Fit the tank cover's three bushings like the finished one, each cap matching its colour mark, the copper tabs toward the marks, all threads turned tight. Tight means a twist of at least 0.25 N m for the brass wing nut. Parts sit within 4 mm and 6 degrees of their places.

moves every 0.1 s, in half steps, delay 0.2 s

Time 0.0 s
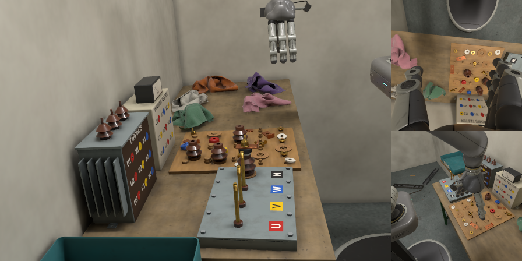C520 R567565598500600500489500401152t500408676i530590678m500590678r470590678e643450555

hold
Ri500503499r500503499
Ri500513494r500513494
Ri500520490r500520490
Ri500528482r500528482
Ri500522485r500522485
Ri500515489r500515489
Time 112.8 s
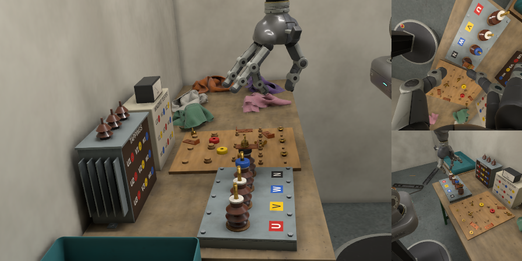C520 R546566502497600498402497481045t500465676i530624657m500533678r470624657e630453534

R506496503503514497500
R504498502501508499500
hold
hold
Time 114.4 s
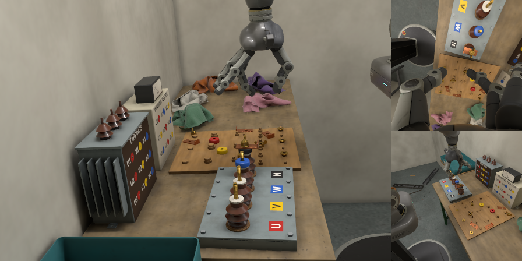C520 R536574520501600500400501499045t500465676i530624657m500533678r470624657e620456533

R458562569501506501500
R458564566500506503500
R459566565500504503500
R461568566501504501500
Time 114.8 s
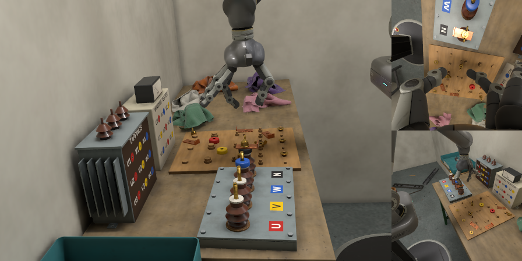C520 R526588536501600500400501504045t500465676i530624657m500533678r470624657e607463534

R461568566501506501500
R459566565499506501500
R459562565499506501500
R462562562
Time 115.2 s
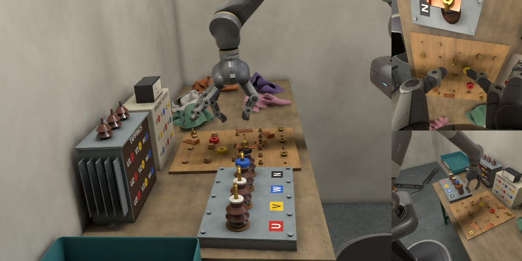C520 R517603550501600500400501508045t500465676i530624657m500533678r470624657e592473538

R467558552500504503500
R474550540
R483540526501502501500
R492528512501502501500
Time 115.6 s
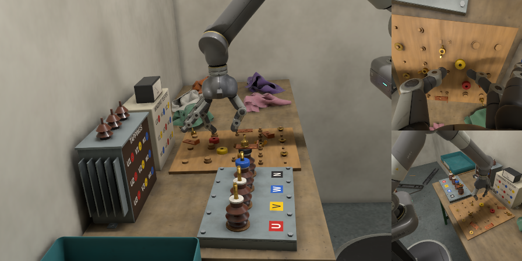C520 R509616562501600500401501511045t500465676i530624657m500533678r470624657e581483543

R498518504
R501510501
R500504500
hold
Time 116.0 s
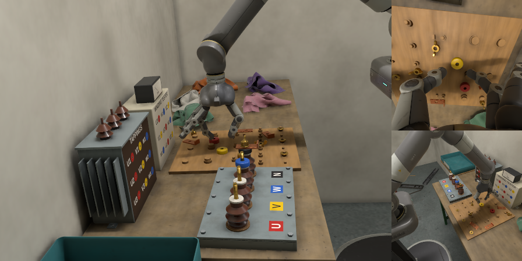C520 R508621564500600500401500511045t500465676i530624657m500533678r470624657e579486544

hold
hold
R500508500
R500518497501500501500
R499530499
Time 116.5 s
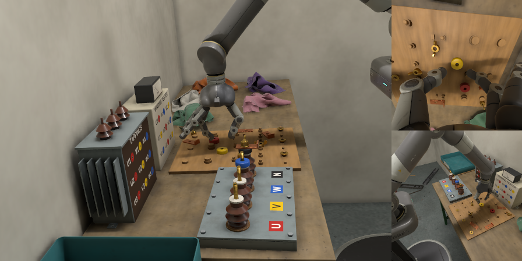C520 R508622564500600500401500511045t500465676i530624657m500533678r470624657e578486544

R499534499
R500534500
R500526500
R500518500
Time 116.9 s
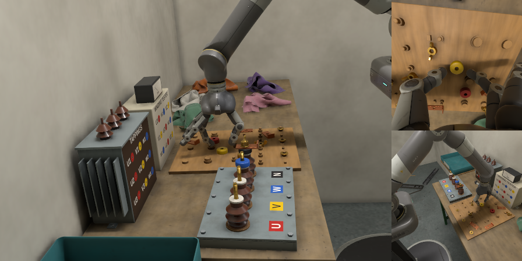C520 R508629564500600501401500511045t500465676i530624657m500533678r470624657e576490544

R500512500t500504500m500497500
R500506500m500496500
R500502500t500504500m500496500
Rt500504500m500496500
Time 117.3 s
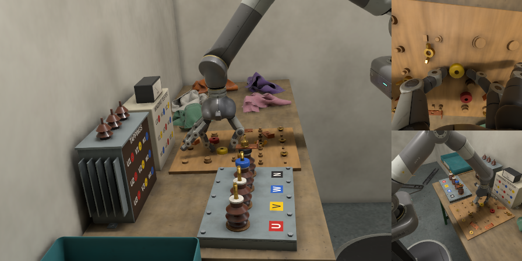C520 R508632564500600501401500511041t500467676i530624657m500531678r470624657e574492544

Rt500504500m500496500
Rt500504500m500496500
Rt500504500m500496500
Rt500501500m500498500
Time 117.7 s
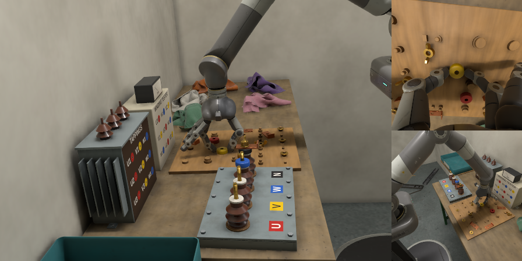C520 R508632564500600501401499511033t500471676i530624657m500527678r470624657e574492544

Rt500504499i500498502m500493498r500498502
Rt500507498i500494505m500487496r500495505
Rt500509497i500491508m500486495r500493506
R501498499t500510497i500491507m500486496r500492506
R500488489i500492506r500492506e505494485
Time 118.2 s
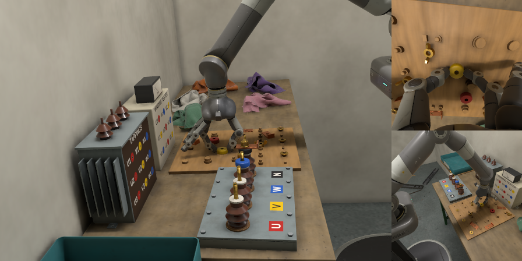C520 R508632564500600501401499511030t500472676i530619662m500525677r470621660e574492544

R501472477i500492506r500492506
R503450456i500492505r500492505
R505432438500502500500i500493505r500492505
R506424427i500496502r500492505
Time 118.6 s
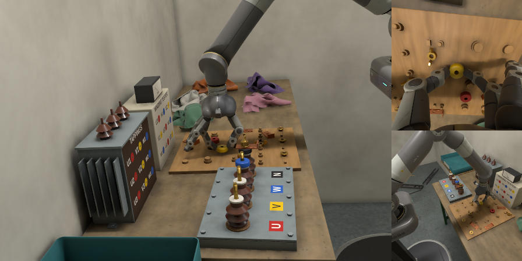C520 R508626558499600501401499511030t500472676i530610669m500525678r470611668e578488540

R505424422501502499500i500496502r500492505
R505426420500502497500i500499500r500492505
R505428420499502499500i500496502r500492504
R505428420i500495502
